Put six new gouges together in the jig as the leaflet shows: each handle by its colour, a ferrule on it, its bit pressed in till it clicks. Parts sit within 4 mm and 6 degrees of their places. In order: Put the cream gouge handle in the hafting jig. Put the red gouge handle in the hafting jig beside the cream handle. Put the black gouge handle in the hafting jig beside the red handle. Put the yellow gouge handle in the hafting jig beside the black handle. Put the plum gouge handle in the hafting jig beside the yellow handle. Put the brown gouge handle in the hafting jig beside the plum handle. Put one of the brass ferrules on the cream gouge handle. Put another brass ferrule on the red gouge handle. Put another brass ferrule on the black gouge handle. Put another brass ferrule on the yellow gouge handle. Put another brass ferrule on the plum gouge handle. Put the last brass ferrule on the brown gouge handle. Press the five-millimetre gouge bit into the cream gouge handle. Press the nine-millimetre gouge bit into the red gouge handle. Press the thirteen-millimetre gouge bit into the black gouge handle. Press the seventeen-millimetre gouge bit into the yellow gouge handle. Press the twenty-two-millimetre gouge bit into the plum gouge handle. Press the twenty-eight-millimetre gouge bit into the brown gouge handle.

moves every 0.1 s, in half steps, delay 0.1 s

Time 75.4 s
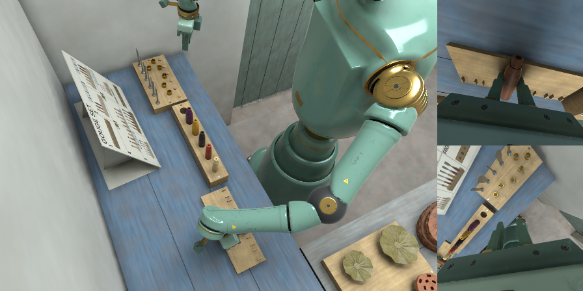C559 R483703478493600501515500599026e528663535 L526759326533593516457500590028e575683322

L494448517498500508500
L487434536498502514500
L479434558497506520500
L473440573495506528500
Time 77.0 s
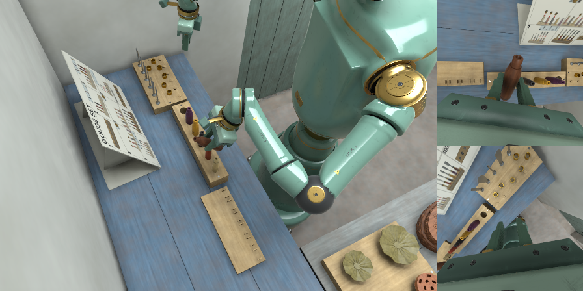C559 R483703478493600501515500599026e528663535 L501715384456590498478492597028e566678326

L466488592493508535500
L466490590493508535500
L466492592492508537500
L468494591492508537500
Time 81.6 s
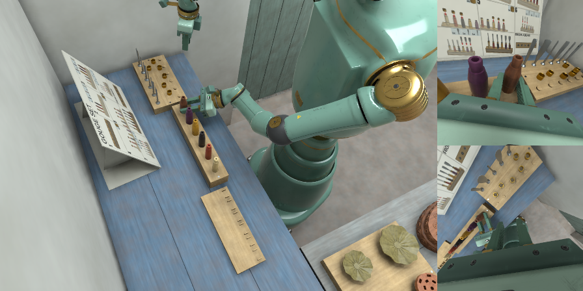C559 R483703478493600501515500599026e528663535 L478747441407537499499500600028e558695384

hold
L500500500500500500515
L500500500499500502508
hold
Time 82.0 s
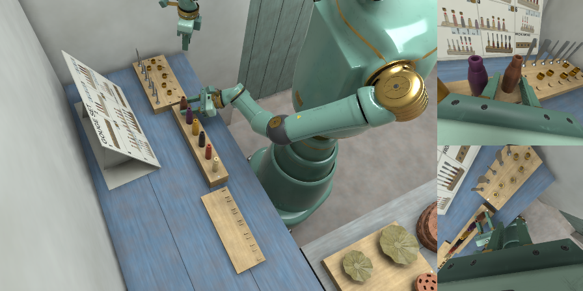C559 R483703478493600501515500599026e528663535 L478747442407537499499500600043e558695384

L500500500500500500500
L502496501e494494498
L506484500
L513472499
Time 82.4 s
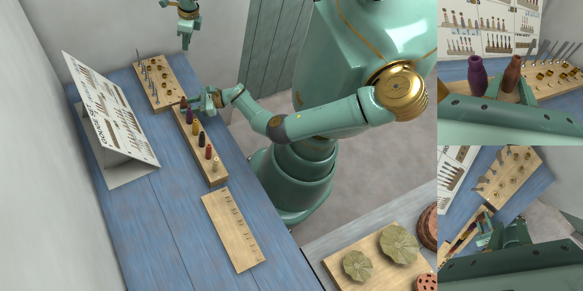C559 R483703478493600501515500599026e528663535 L479747442407536499499500600036e558695384

L523450498
L532432496
L534424482501496498500
L532426463501494498500
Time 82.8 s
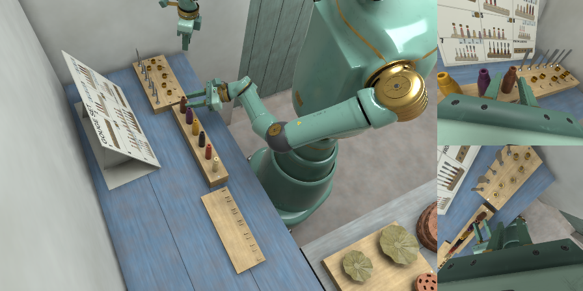C559 R483703478493600501515500599026e528663535 L484735441407537499499500600036e557694377

L534448434501490496500e507504432
L535470412502486492500e518508424
L536482400502484492500e529512421
L537486398502484492500e535510422
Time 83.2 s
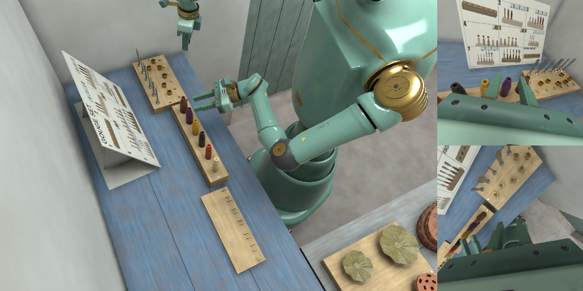C559 R483703478493600501515500599026e528663535 L492725426409541493492499600036e558695363

L537486398502484492500
L537486398502484492500
L539488399501484490500
L539486397501484490500
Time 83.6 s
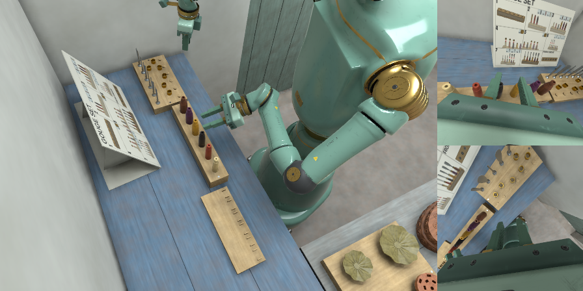C559 R483703478493600501515500599026e528663535 L500722405413546484481498598036e567697347

L539486399502484492500
L539486399502484492500e545482429
L539488399501484490500
L537486398501484490500
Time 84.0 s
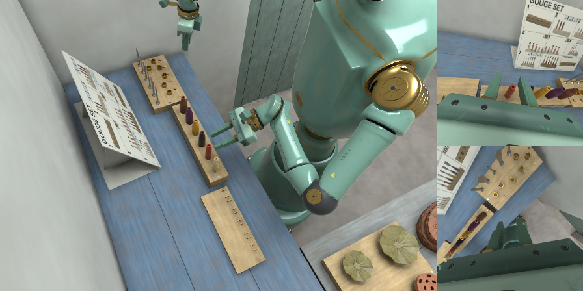C559 R483703478493600501515500599026e528663535 L508719384418552476471498596036e577695331

L539486399503484490500
L538488400502484492500
L535488412502486492500
L529490427500488492500
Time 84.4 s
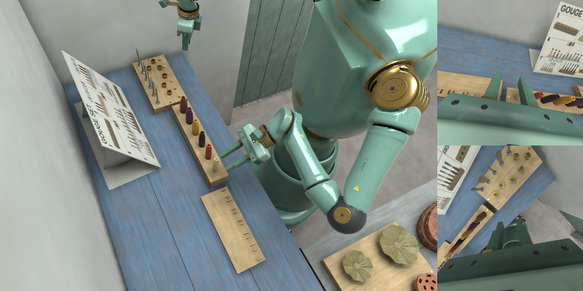C559 R483703478493600501515500599026e528663535 L516716364424557469461499592036e588688317

L520494447500492494500
L512496468501494498500
L506498485
hold
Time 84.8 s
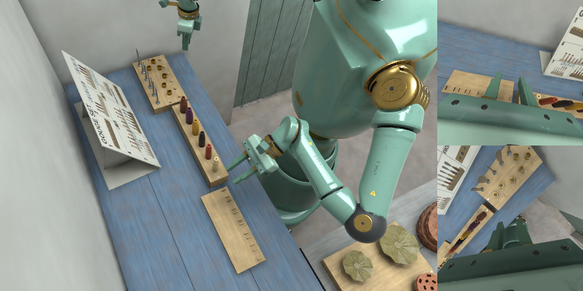C559 R483703478493600501515500599026e528663535 L521715354428560465457499590036e595682310

hold
hold
B501501503
B506504512
L501500498 B512508524
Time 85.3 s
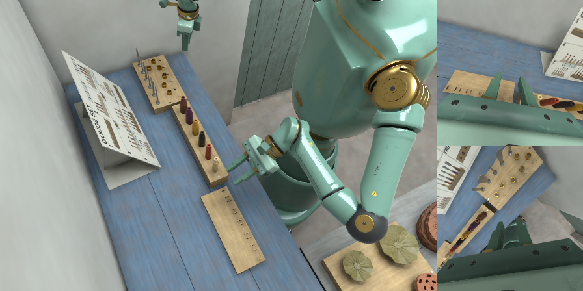C559 R482703477493600501514500599026e527663534 L521714353428560465456500590036e596681310

B517512536
B520515544
B522516548
B523516549
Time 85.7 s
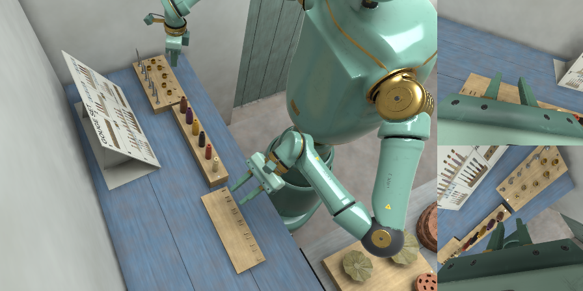C559 R472703454493600500503500600026e513663519 L525715335433560457446500584036e603681302

B522515546
B518513538
B513509527
B508505515
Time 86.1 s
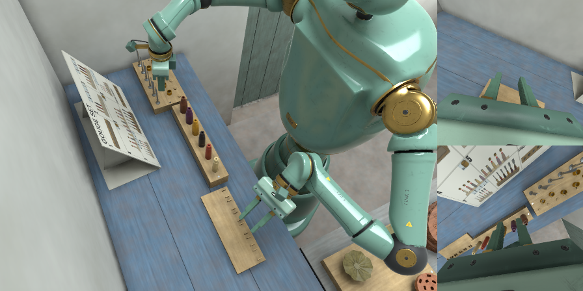C559 R464703428494600499491500600026e496663496 L531715316438560449436500577036e614681293

hold
hold
hold
hold
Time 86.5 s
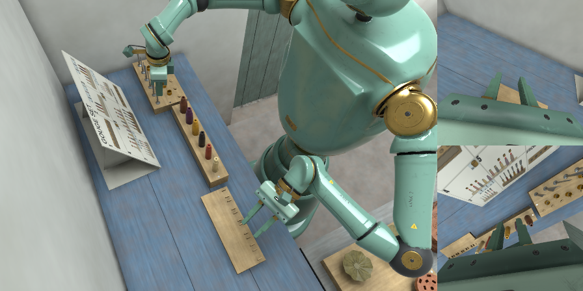C559 R464703425493600499489500599026e493663491 L532714315439560448435500576036e616681292

hold
hold
R501502503
R501510510
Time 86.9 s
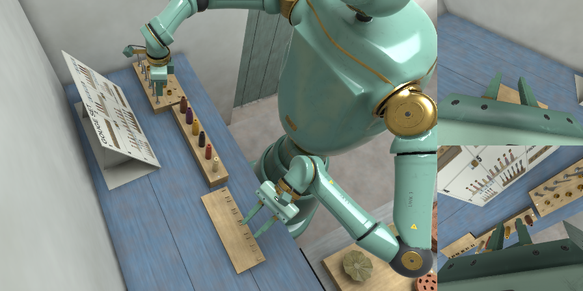C559 R464703425493600499489500599026e493663491 L532715315439560448435500576036e616681292

R502522522501500503500
R501542542500500504500
R503560559499500506500
R505570569498500508500
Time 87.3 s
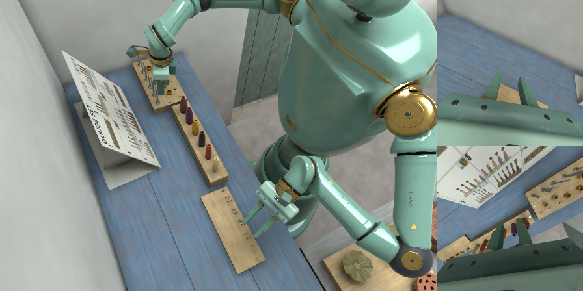C559 R464710431491600499489500599026e495665496 L532715314439560448435500576036e616681292

R504572571500500509500
R504574571501502507500
R504576571499502506500
R504574574498500508500
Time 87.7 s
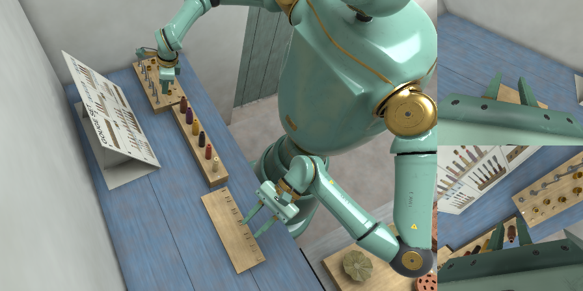C559 R465726446486599499490500599026e504671510 L532715315439560448435500576036e616681292

R504570571500500509500
R504562562501500507500
R504552550500500504500
R503538536500500504500
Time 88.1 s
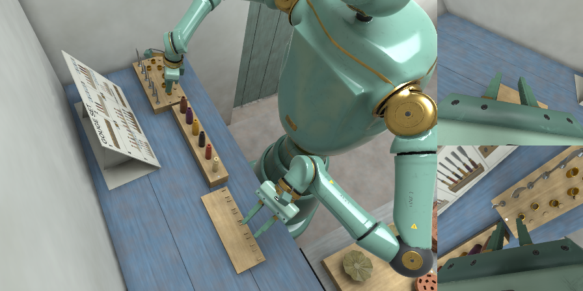C559 R465740460481598498490500599026e513671520 L532715315439560448435500576036e616681292

R501522523
hold
R501502503
hold
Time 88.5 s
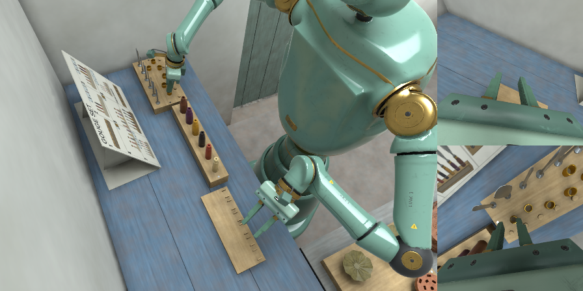C559 R465744464479598498489500599026e516670523 L532715315439560448435500576036e616681292

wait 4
R500512504
R499524506
R498534508
R498538508
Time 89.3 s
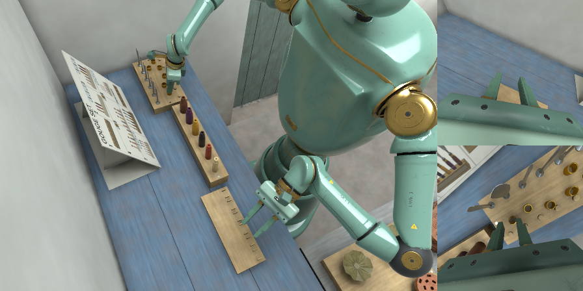C559 R465747465479598498490500599026e516671523 L532715315439560448435500576036e616681292

R499534506
R501522503
R502510501
hold
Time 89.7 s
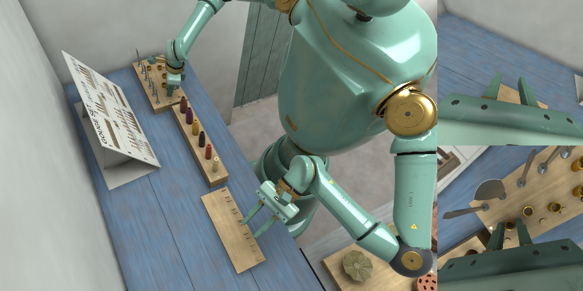C559 R465754466480598498490500599026e516674522 L532715315439560448435500576036e616681292

hold
R500500500500502500474
hold
hold
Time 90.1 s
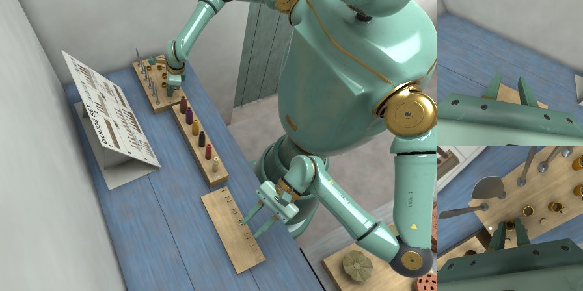C559 R465754467479598498490500599018e516674522 L532715315439560448435500576036e616681292

hold
R500496500
R500484500
R502468497
R509444484
